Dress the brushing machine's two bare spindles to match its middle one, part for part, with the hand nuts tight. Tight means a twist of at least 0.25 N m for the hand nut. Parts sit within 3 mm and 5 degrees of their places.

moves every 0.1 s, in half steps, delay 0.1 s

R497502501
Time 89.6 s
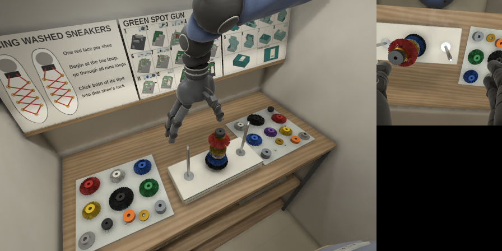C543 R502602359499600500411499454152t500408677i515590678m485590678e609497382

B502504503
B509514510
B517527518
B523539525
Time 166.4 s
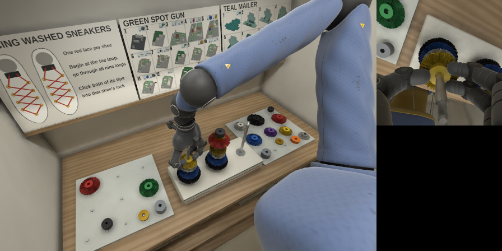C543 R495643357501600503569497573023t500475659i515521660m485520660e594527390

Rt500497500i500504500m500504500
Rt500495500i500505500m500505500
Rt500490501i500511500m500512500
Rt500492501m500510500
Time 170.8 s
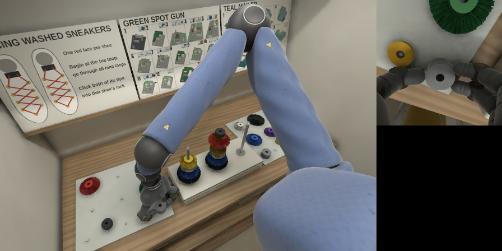C543 R467679328500600500569500573038t500468659i515529660m485529660e539541392

Rt500499500i500500499m500498500
Rt500501499i500498499m500498499
Rt500503498i500496498m500497498
Rt500505498m500496498
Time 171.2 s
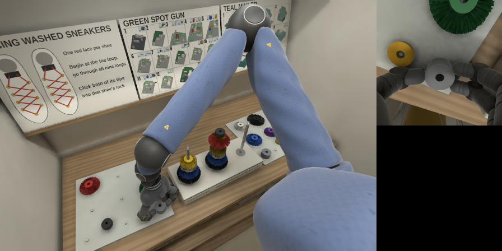C543 R467679328500600500569500573036t500469659i515528660m485527660e539541392

Ri500497499m500498499
Rt500505499i500496499m500497499
Rm500496499
hold
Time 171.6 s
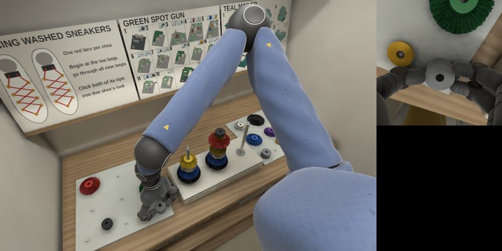C543 R467679328500600500569500573035t500470658i515527660m485527660e539541392

R500498500t500505498
R502484501
R503464499
R503440502
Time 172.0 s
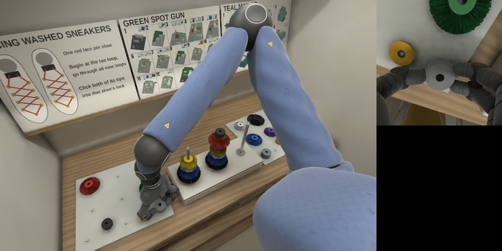C543 R467677328500600500569500573035t500470658i515527660m485527660e540540392

R505422503i500495498
R509408508m500495498e561448477
R514404512t500506498e568448474
R518402517e573454477
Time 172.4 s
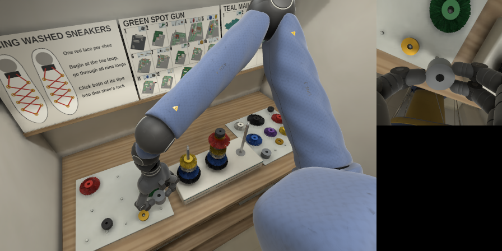C543 R468659329499600500569501573035t500470658i515527660m485527660e551532389

R520404521e575460478
R525406525e576462479
R529410530e577466477
R535414536e579472478
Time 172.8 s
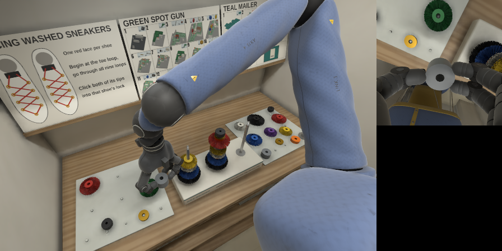C543 R473638334499600500569501573034t500470658i515527660m485527660e568523384

R541420541e581476479
R549428548e582480482
R553436553e581486483
R556454559e578496489
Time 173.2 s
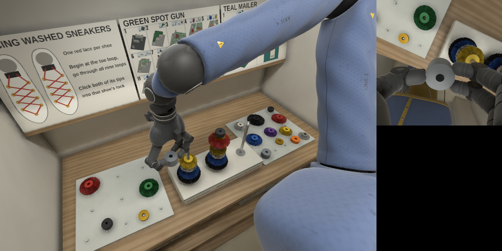C543 R483621344499600500569501573034t500470658i515527660m485527660e586518381

R556476559e569504495
R548496550e552508502
R535508536e534508505
R518510517501500498500e515504502
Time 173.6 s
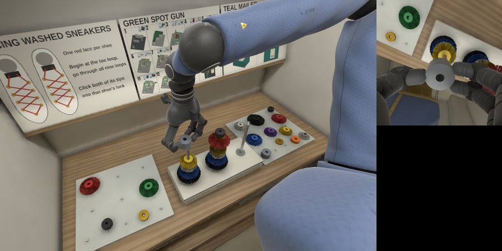C543 R493616356499600499569501573034t500470658i515527660m485527660e602519380

hold
hold
hold
hold
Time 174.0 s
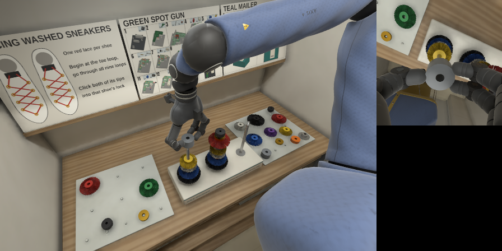C543 R495617357500600500569500573034t500470658i515527660m485527660e604520381

hold
R497500501
hold
R498502499
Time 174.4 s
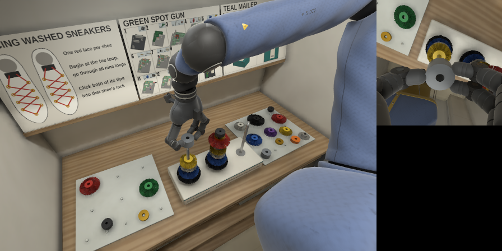C543 R495617357500600500569500573034t500470658i515527660m485527660e604519380

hold
hold
R500504496499500497500
R498510495
